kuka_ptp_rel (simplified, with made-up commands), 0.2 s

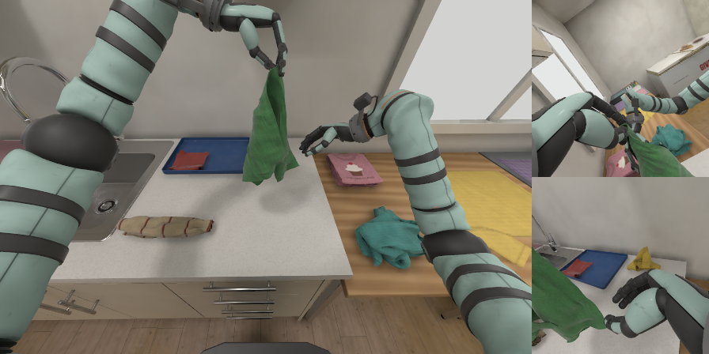R joints 57 36 -6 100 109 -107 94, 535 -105 1102, -27 75 -60, 96 17 -21, 20, tips 13 24 104, 18 56 105, 3 57 105. L joints 100 33 -29 61 148 -105 14, 506 -17 1287, -23 -39 -89, -12 92 -37, 0, tips 14 -41 102, 19 -47 106, 4 -35 102. Torso joints 233. Base. Head 0 35. Camera 155 0 1363, 73 0 -68, 0 -100 0

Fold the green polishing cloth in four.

R: PTP_REL {A1 -0.56, A2 -0.77, A3 -0.70, A4 0.92, A5 -1.37, A6 0.75, A7 0.29}
R: GRIP(26.2)
R: SET_middle({middle_x 0.0, middle_y 0.2, middle_z -1.3})
